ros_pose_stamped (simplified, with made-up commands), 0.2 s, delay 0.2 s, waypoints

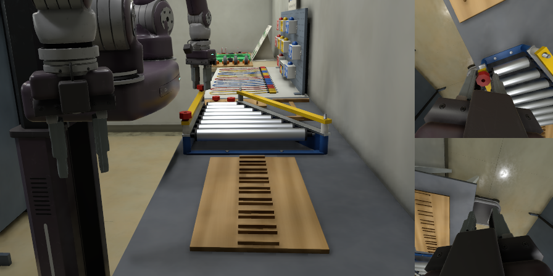R 101 -444 148, 0 0 -100, -92 -40 0, 40. L 165 445 108, 0 0 -100, 85 -53 0, 37. Base. Camera 315 -929 325, -9 95 -28, 100 9 -3
right_pose: {position: {x: 0.1011, y: -0.4437, z: 0.1475}, orientation: {x: -0.835, y: 0.550, z: 0.000, w: 0.001}}
right_gripper: {position: 0.0400}
left_pose: {position: {x: 0.1651, y: 0.4453, z: 0.1081}, orientation: {x: -0.874, y: -0.486, z: 0.001, w: 0.001}}
left_gripper: {position: 0.0367}
base: {forward: 0.0000, left: 0.0000, turn_left: 0.000}

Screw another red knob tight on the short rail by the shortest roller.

right_pose: {position: {x: 0.1013, y: -0.4437, z: 0.1475}, orientation: {x: -0.835, y: 0.550, z: 0.001, w: 0.001}}
left_pose: {position: {x: 0.1654, y: 0.4453, z: 0.1079}, orientation: {x: -0.733, y: -0.680, z: 0.001, w: 0.001}}
base: {forward: 0.0002, left: -0.0004, turn_left: 0.000}
